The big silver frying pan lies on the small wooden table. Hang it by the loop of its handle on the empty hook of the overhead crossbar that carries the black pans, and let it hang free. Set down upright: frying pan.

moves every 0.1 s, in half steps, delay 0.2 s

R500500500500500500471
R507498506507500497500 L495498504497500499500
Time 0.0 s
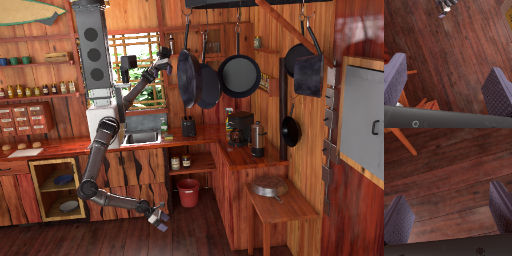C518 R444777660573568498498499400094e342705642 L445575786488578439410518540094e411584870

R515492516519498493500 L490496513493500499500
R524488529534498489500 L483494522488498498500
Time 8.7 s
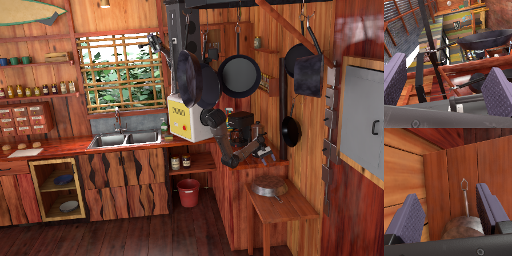C518 R630751799537577449407533483065e551726767 L438522774504503400537593504094e462563884

B508496506
hold
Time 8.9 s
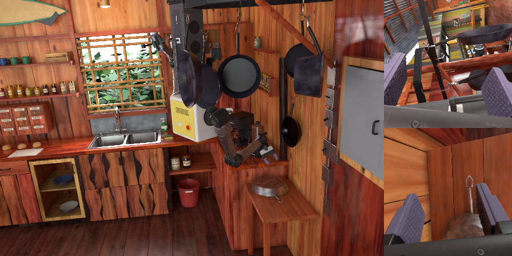C518 R634751801538577449408533481065e557726769 L443522773506503400537593505094e465563884

hold
hold
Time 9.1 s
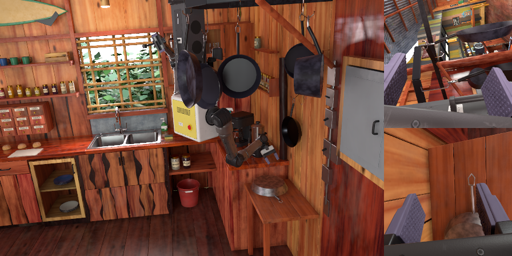C518 R636751803539577450408533480065e559726770 L444522773507503400537593505094e466563884

hold
hold
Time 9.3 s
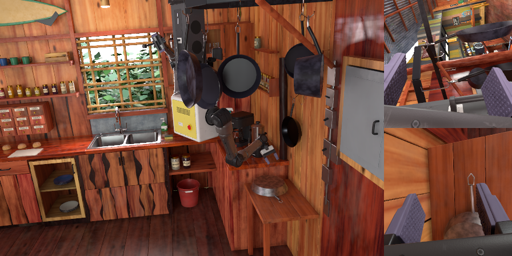C518 R635751803538577450408533480065e559726770 L444522773507503400537593505094e466563884

R500502500 L500502500
R500510500e500510500 L500510500e500510500
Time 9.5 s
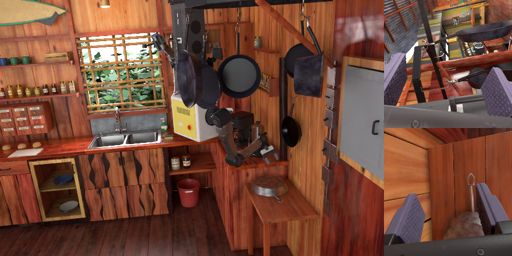C518 R635751803539577450408533480065e559726770 L444522773507503400537593505094e466563884

R500522500e500522500 L500522500e500522500
R500534500e500536500 L500534500e500536500
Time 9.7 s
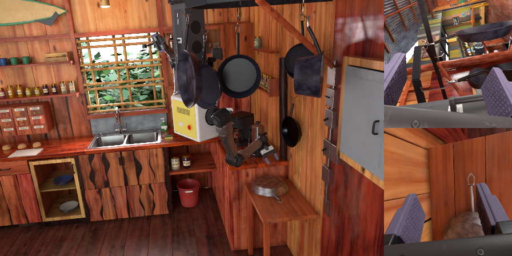C518 R635751803539577450408533480065e559726770 L444522773507503400537593505094e466563884

R500544500e500542500 L500542500e500542500
R500554500e498546501 L500552500e500548504
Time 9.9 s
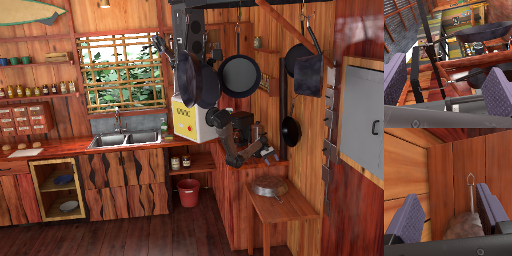C518 R635754803539577450408533480065e559728770 L444525773507503400537593505094e466565884

R500556500e498544501 L500556500e498548505
R500550500e498544501 L500550500e499546503
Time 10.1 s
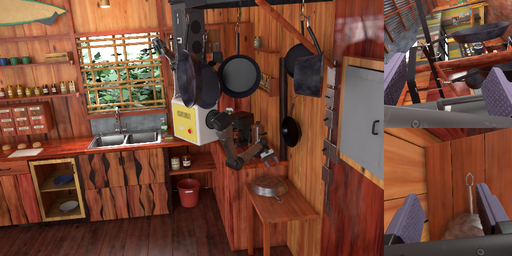C518 R635759803539577450408533480065e559733770 L444530773507503400537593505094e466569885

R500542500e500544500 L500544500e500544500
R500542500e500544500 L500544500e502544499
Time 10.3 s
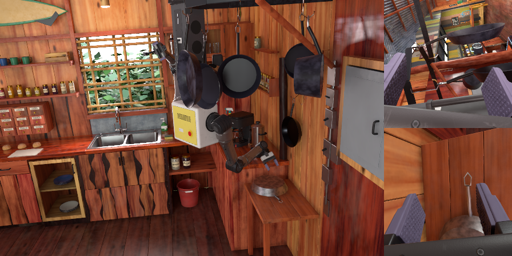C518 R635765803539577450408533480065e559737770 L444536773507502400537593505094e466574885

R500542500e502544499 L500542500e502542499
R500542500e500544500 L500542500e500542500
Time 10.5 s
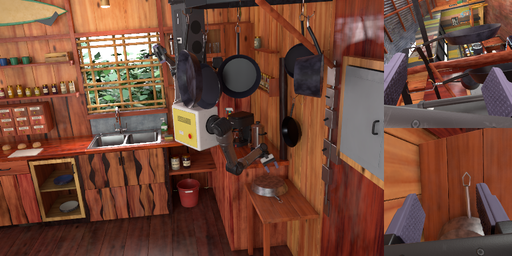C518 R635769803539577450408533480065e559742770 L444540773507502400537593505094e466579885

R500542500e500544500 L500542500e500544500
R500544500e500544500 L500544500e500544500
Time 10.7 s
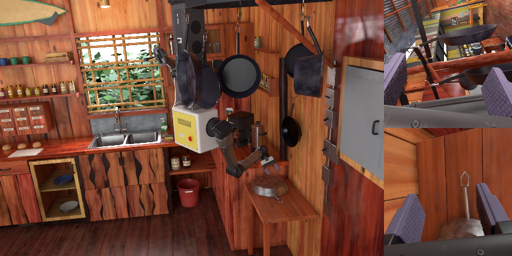C518 R635773803539577450408533480065e559746770 L444544773507502400537593505094e466583885

R500544500e500544500 L500544500e500544500
R500544500e500544500 L500542500e500544500
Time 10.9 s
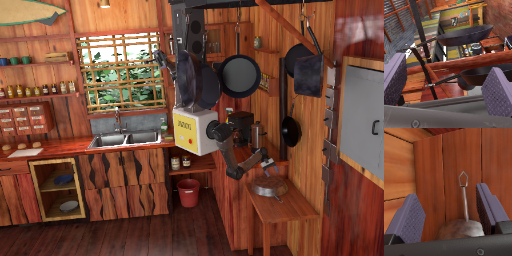C518 R635778803539577450408533480065e559751770 L444549773507502400537593505094e466588885

R500544500e500544500 L500544500e500544500
R500542500e500544500 L500542500e500544500
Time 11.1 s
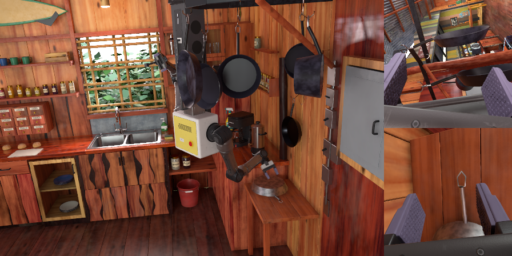C518 R635783803539577450408533480065e559755770 L444553773507503400537593505094e466592885

R500542500e500544500 L500542500e500544500
R500542500e500544500 L500542500e500544500
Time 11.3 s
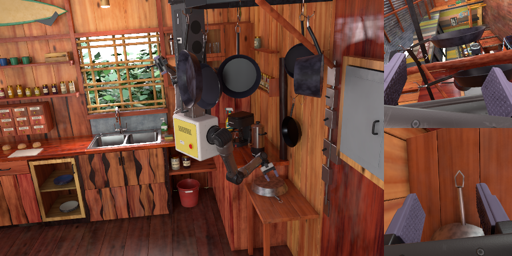C518 R635787803539577450408533480065e559760770 L444558773507503400537593505094e466597885

R500538500e500544500 L500540500e501542497
R500530500e503542501 L500530500e504538494
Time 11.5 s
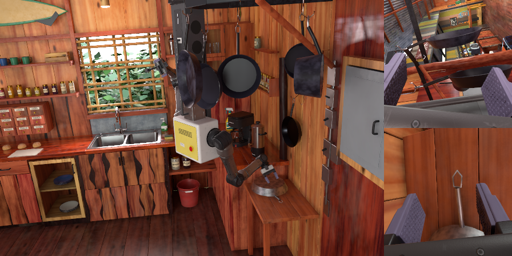C518 R635791803539577450408533480065e559764770 L444562773507503400537593505094e466601885

R500518500e502528499 L500516500e502524495
hold
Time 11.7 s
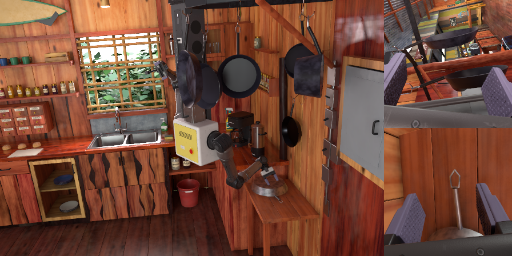C518 R635795803539577450408533480065e559769770 L444566773507503400537593505094e466606885

hold
hold
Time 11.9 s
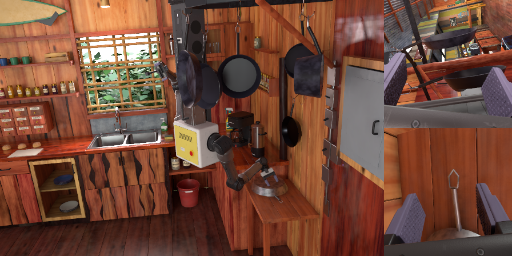C518 R635797803539577450408533480065e559772770 L444567773507502400537593505094e466609884

hold
R506520509500500500474
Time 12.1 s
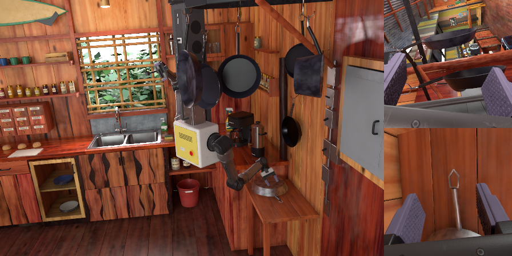C518 R635796803539577450408533480065e559772770 L444567773507503400537593505094e466609884

R511542517503500501500
R518570529504500500500
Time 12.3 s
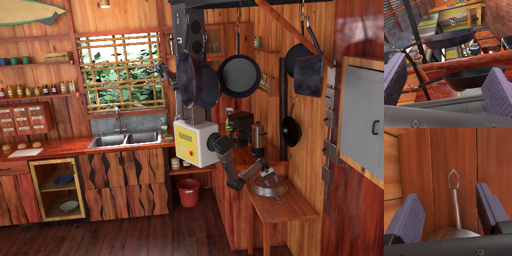C518 R635797803539577450408533480065e559772770 L444567773507502400537593505094e466609884

R525588535507498501500e526484522
R529600534509498501500e537480522
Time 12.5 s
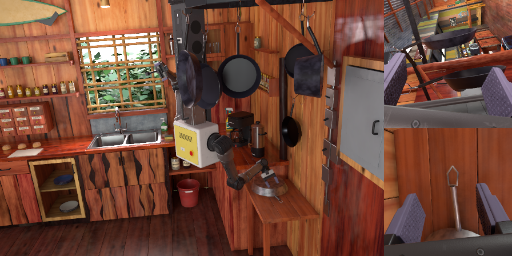C518 R637802805538578450408533481064e560772771 L444567773507503400537593505094e466609884

R530600527510498503500e543476522
R529592514510498503500e543476517
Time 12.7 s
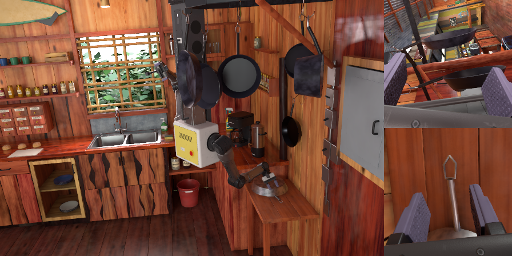C518 R640812809538579452408533481046e562770774 L444567773507503400537593505094e466609884

R529580502512498502500e542478509
R524564490e536480505
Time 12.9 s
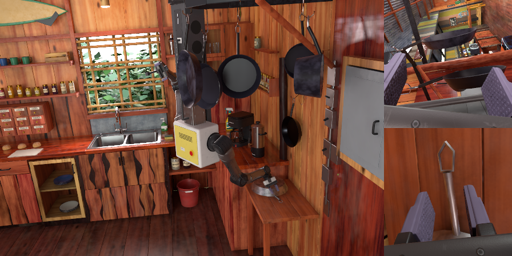C518 R642822811537581455407533482039e567767776 L444567773507503400537593505094e466609884

R520548486e531484503
R515532488
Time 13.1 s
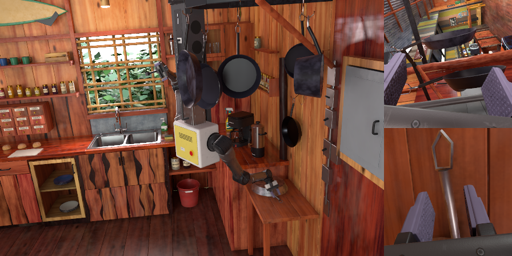C518 R645830811537583458407533482039e571765777 L444567773507503400537593505094e466609884

R510518492
R503510497
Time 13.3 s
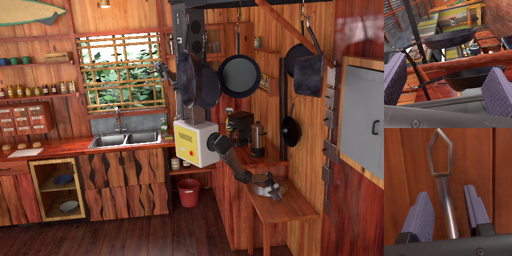C518 R647834809537583458407533482039e574763778 L444567773507503400537593505094e466609884

hold
hold
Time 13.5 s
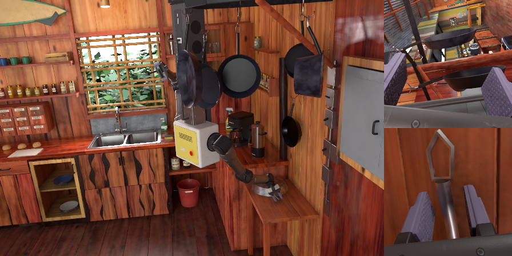C518 R648836809537583458407533482039e576762778 L444567773507503400537593505094e466609884

R502500499500500500461
hold
hold
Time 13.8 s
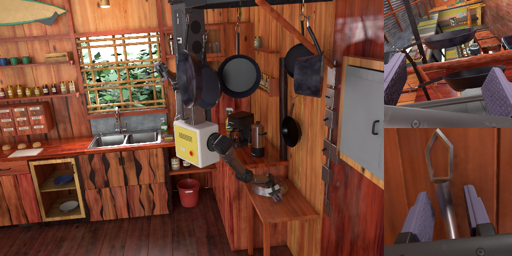C518 R648836809538583459407533482039e576762778 L444567773507503400537593505094e466609884

hold
hold
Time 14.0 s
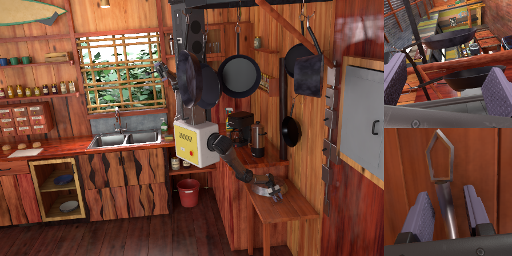C518 R648836809537583458407533482034e577762778 L444567773507503400537593505094e466609884

hold
R498500501
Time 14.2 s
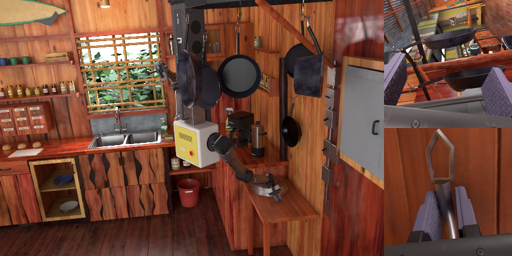C518 R648836809538583459407533482017e577762778 L444567773507503400537593505094e466609884

hold
hold
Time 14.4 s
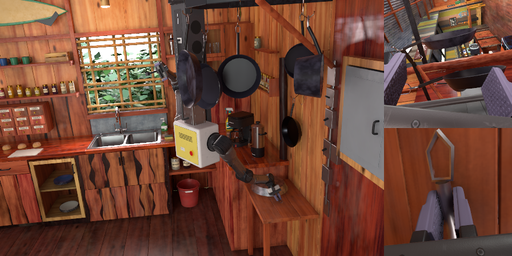C518 R648836809537583459407534484016e577762778 L444567773507503400537593505094e466609884

hold
R499474496491498499500
R500446489483496500500
R501410480471496498500
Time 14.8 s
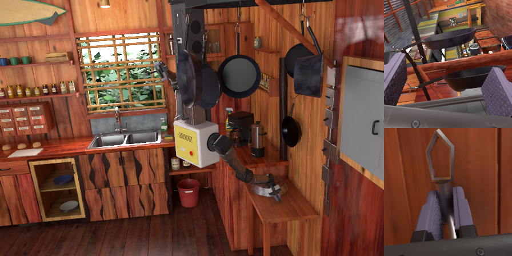C518 R648836809537583459407534484016e577762778 L444567773507503400537593505094e466609884

R502384473466496496500e482518481
R501370470462496496500e491514478
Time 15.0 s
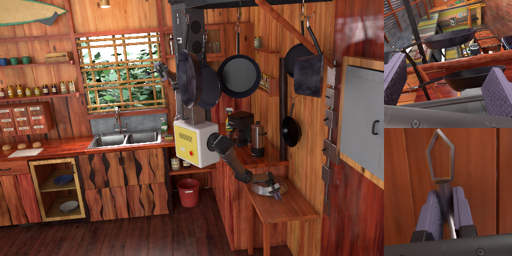C518 R648831808538581454407533482016e575763778 L444567773507503400537593505094e466609884

R504370466461496494500e500510478
R503372460459496495500e493510488
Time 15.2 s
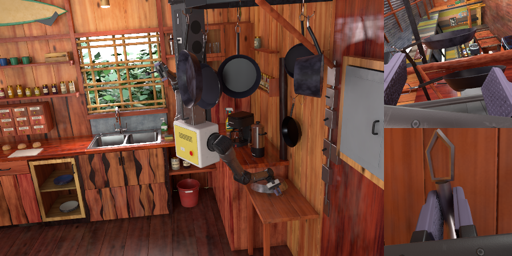C518 R648820806539575446408531477016e573765776 L444567773507503400537593505094e466609884

R503372460457496495500e479506506
R500374461457496494500e467506515
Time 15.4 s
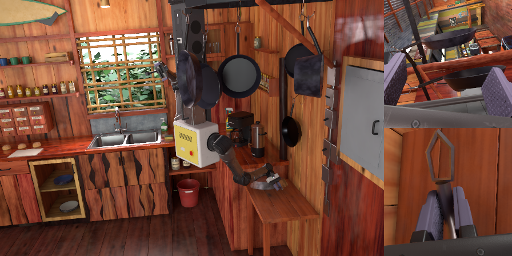C518 R648810804540569439409530472016e572766774 L444567773507503400537593505094e466609884

R498376458456494492500e465506514
R499384453458492491500e467510504
